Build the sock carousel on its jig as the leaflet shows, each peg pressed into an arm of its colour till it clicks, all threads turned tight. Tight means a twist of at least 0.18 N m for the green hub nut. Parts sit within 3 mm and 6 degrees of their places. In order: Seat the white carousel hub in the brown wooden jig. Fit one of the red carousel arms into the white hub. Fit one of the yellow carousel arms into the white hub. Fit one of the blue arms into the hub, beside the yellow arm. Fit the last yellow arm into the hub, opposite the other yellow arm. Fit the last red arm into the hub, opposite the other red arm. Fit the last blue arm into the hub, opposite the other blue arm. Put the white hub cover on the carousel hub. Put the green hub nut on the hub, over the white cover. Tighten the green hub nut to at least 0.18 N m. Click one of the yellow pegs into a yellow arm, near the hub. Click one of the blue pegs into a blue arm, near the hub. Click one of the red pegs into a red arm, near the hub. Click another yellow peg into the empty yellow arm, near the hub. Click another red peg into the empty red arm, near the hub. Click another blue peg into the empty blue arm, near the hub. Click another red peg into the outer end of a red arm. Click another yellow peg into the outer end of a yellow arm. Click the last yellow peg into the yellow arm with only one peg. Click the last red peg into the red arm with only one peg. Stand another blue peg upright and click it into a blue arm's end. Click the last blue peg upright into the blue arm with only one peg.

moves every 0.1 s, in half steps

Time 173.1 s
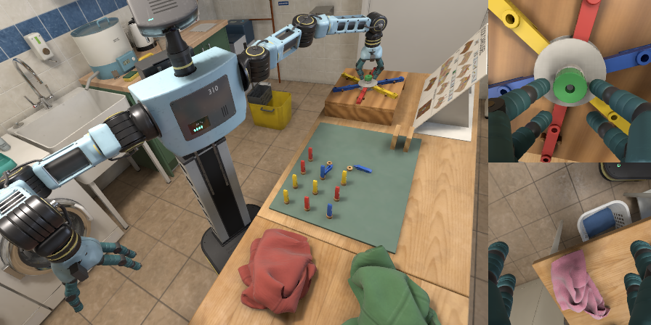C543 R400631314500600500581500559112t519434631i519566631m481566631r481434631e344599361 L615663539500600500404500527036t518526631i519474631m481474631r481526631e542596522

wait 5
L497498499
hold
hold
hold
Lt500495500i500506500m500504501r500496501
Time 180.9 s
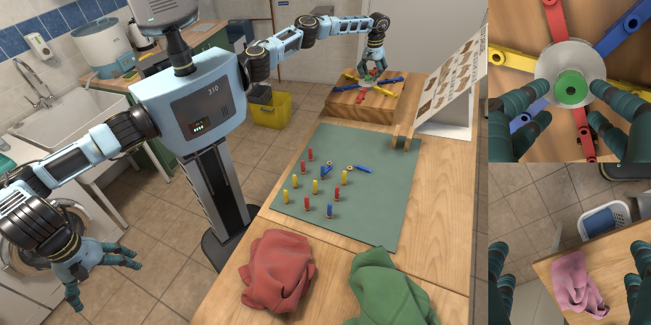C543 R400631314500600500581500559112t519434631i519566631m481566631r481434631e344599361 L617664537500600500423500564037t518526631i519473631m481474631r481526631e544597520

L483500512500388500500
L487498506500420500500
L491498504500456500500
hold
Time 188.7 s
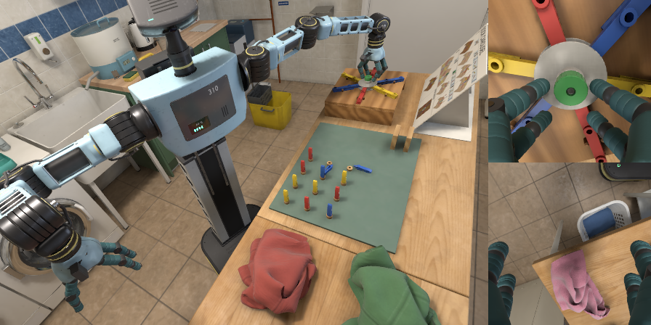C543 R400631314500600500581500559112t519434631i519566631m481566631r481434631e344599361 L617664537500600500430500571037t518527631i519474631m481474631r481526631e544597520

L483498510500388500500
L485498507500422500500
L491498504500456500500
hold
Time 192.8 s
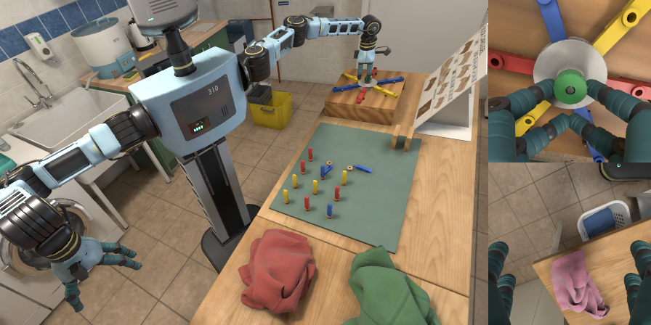C543 R400631314500600500581500559112t519434631i519566631m481566631r481434631e344599361 L610664536500600500457500410023t519520630i519481630m481494626r481505626e535597528

L511498515500622500500e514508487
L509498511500598500500t500488496i500520492m500508496r500492496e514508487
L505498506500562500500t500496499i500507498m500503499r500497499
Lt500501500i500499500m500499500r500501500
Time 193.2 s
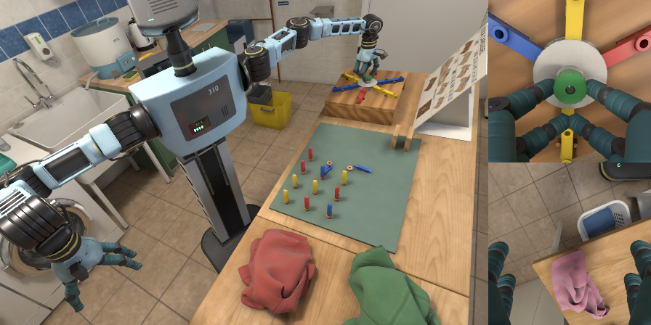C543 R400631314500600500581500559112t519434631i519566631m481566631r481434631e344599361 L612664538500600500412500452024t519521630i519481631m481494626r481506626e537599526

Lt500503500i500497500m500497500r500503500
L498498501t500505500i500495500m500495500r500505500
Lt500507501i500495500m500487503r500514503
Lt500503501m500486504r500515504
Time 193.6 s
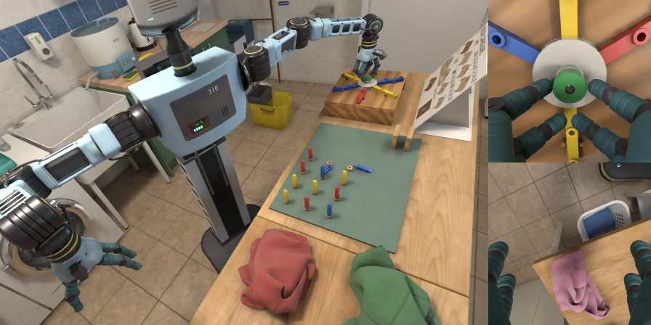C543 R400631314500600500581500559112t519434631i519566631m481566631r481434631e344599361 L612664539500600500410500456034t519526630i519476631m481488627r481512627e537599526

Lm500487504r500513504
L497500499500496500500r500508502
L495500498500474500500m500495501r500505501
L491498495500446500500
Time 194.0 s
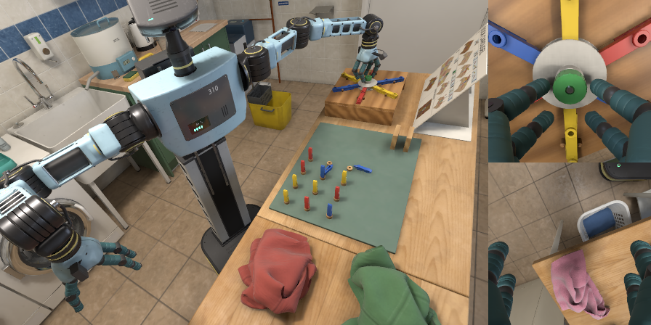C543 R400631314500600500581500559112t519434631i519566631m481566631r481434631e344599361 L612664538500600500412500452037t519527631i519474631m481475631r481524631e537599526

L487498491500412500500
L485498487500386500500
L485498482500368500500r500501500e484496514
L489498481500362500500e487500510
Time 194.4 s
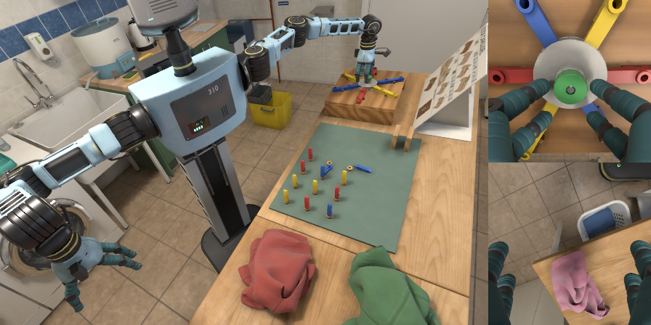C543 R400631314500600500581500559112t519434631i519566631m481566631r481434631e344599361 L610664537499600500446500416037t519527631i519474631m481474631r481526631e535597528

L496498478499360498500e491502504
L499500478500360500500
L503500479500358500500
L508500479500358500500
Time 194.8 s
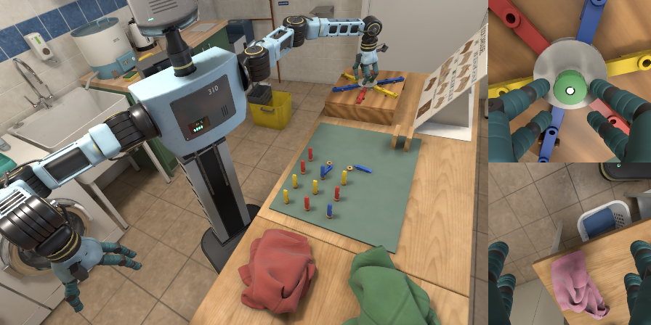C543 R400631314500600500581500559112t519434631i519566631m481566631r481434631e344599361 L609664533500600500536500407037t519527631i519474631m481474631r481526631e534597528

L513498481500360500500e511500491
L516498486500360500500e512502488
L517498490500360500500e518504485
L520500495500360500500e518500483
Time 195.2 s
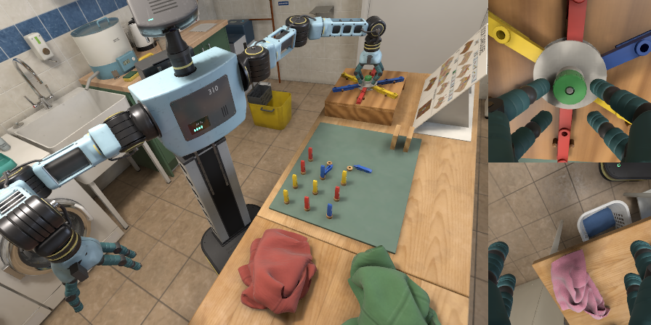C543 R400631314500600500581500559112t519434631i519566631m481566631r481434631e344599361 L612664530500600500593500464037t519527631i519474631m481474631r481526631e537597526

L522500499500360500500e522502481
L521498503502360499500
L520498506502360499500
L518498511502360499500
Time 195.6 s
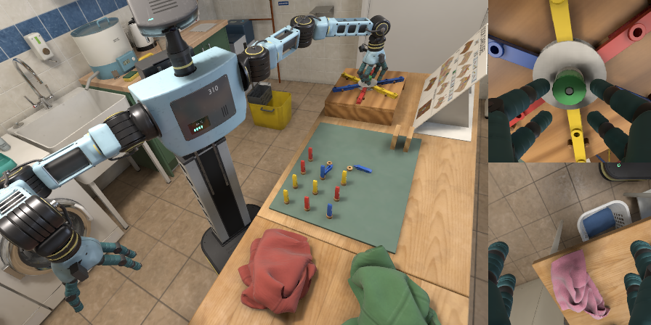C543 R400631314500600500581500559112t519434631i519566631m481566631r481434631e344599361 L616664530500600500590500545037t519527631i519474631m481474631r481526631e541597523

L514498516500360500500
L511498519499360498500
L506500522500360500500e511504491
L502500523500360500500e507506492
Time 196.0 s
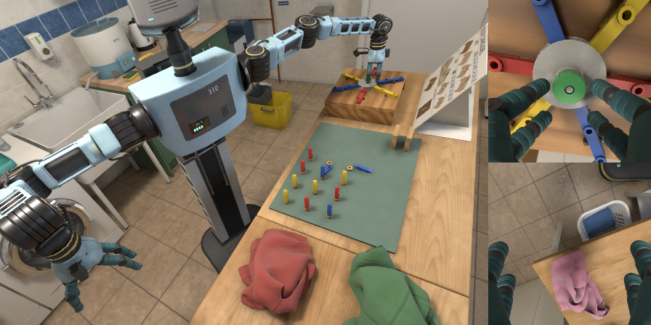C543 R400631314500600500581500559112t519434631i519566631m481566631r481434631e344599361 L618664533500600500527500596037t519527631i519474631m481474631r481526631e544597519

L496498524500360500500e503506497
L493498523502362499500
L491498519500380500500
L491498515500404500500
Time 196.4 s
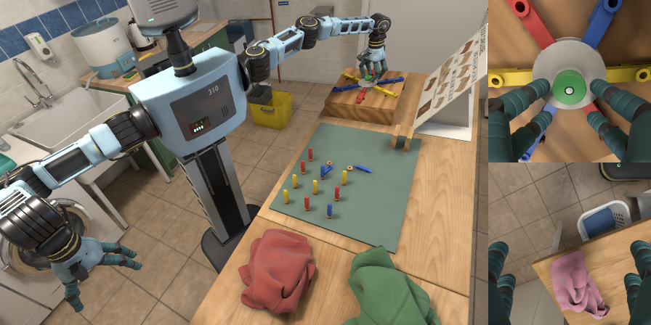C543 R400631314500600500581500559112t519434631i519566631m481566631r481434631e344599361 L618664537500600500450500586037t519527631i519474631m481474631r481526631e544597519

L493498508500440500500
hold
hold
hold
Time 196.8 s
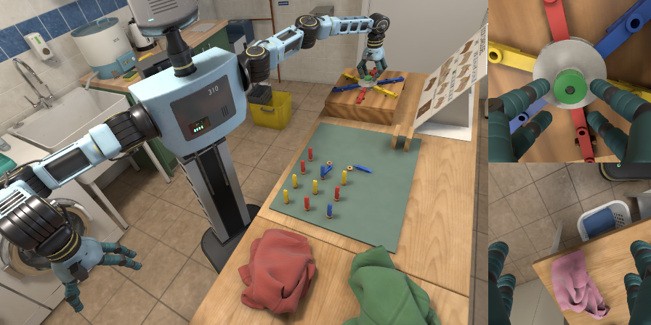C543 R400631314500600500581500559112t519434631i519566631m481566631r481434631e344599361 L617664537500600500429500570037t519527631i519474631m481474631r481526631e544597520

L498498501
hold
Lt500495500i500504500m500504500r500495500
hold
Lt500495500i500504500m500504500
Lt500495500i500504500m500504500r500495500
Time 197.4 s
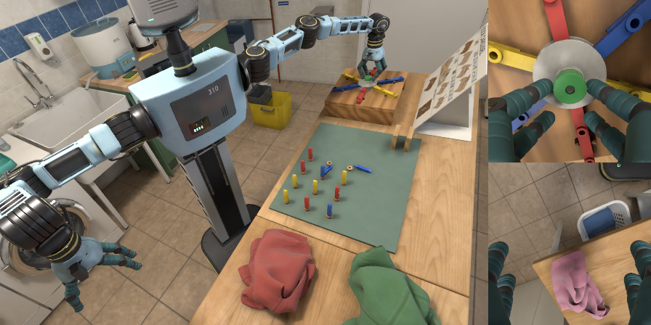C543 R400631314500600500581500559112t519434631i519566631m481566631r481434631e344599361 L617664537500600500429500570030t519523631i519477631m481477631r481523631e544597520

Lt500499500i500504500m500504500
Lt500499500i500501500m500500501r500499500
Lt500488496i500517494m500515495r500485494
Lt500478490i500531485m500529485r500471485
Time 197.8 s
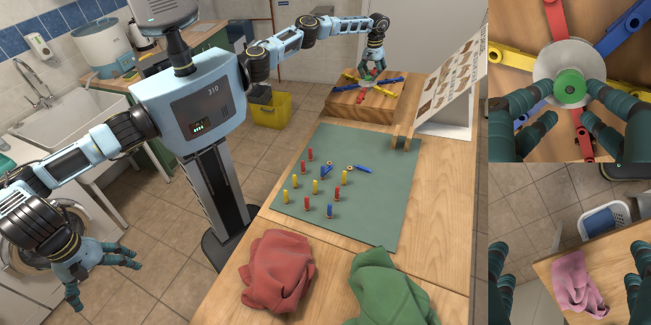C543 R400631314500600500581500559112t519434631i519566631m481566631r481434631e344599361 L617664538500600500429500570025t519521631i519479631m481482630r481517630e544597520

L500498500500514500500t500474488i500537480m500533481r500467481
L503498497500538500500t500479490i500533483m500518489r500482490
L505498491500572500500t500482492i500529486m500512493r500488494
L506498484500606500500t500484494i500526488m500510495r500491496
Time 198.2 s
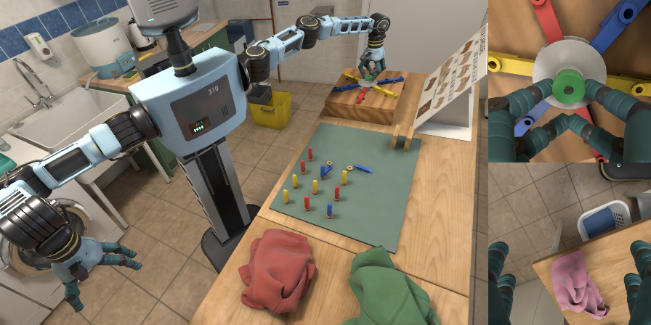C543 R400631314500600500581500559112t519434631i519566631m481566631r481434631e344599361 L618664537500600500444500583023t519518630i519479631m481494626r481505625e545597519

L503498479500628500500t500485494i500525489m500508496r500492496
L501498478500638500500t500486495i500524490r500493496e496504506
L496498478500642500500i500523491m500507497r500493497e492502510
L492498477500642500500t500487495m500506497r500494497e487502515
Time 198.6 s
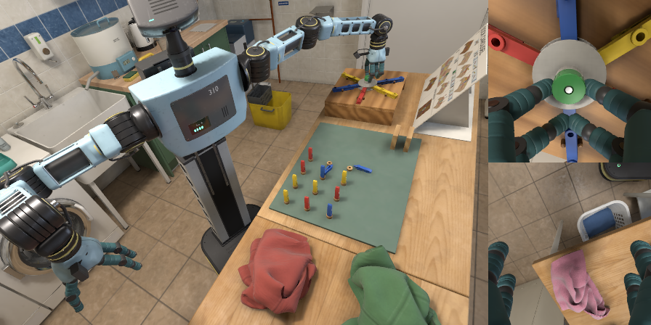C543 R400631314500600500581500559112t519434631i519566631m481566631r481434631e344599361 L619664533500600500518500598023t519519630i519479631m481494626r481505626e544597519

L486498480500642500500i500522491e484500518
L484498483500642500500i500521491m500506497r500495497
L479498488500644500500
L476498491500644500500
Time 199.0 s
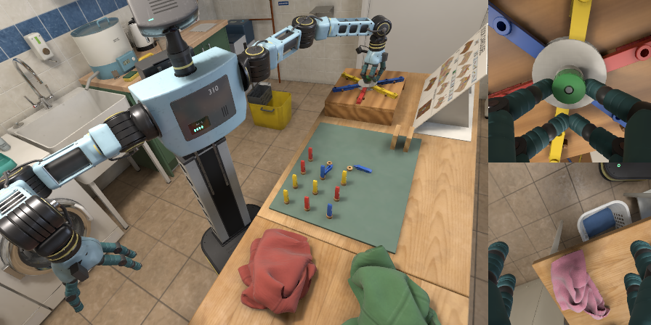C543 R400631314500600500581500559112t519434631i519566631m481566631r481434631e344599361 L617664530500600500586500551023t519519630i519479630m481494626r481506626e541597522

L474498496498644501500e477500522
L474498501498642501500e476502520
L476498505498642501500e478506519
L476498509500642500500
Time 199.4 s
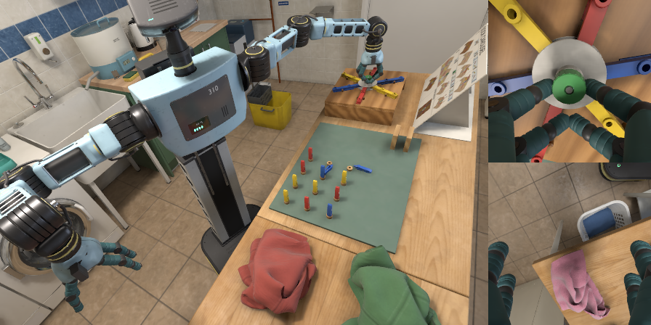C543 R400631314500600500581500559112t519434631i519566631m481566631r481434631e344599361 L613664530500600500595500470023t519519630i519479630m481494626r481506626e537597526

L478498514500642500500
L482498517500642500500i500522491r500494497
L487498519500632500500
L490498518500612500500e494506507
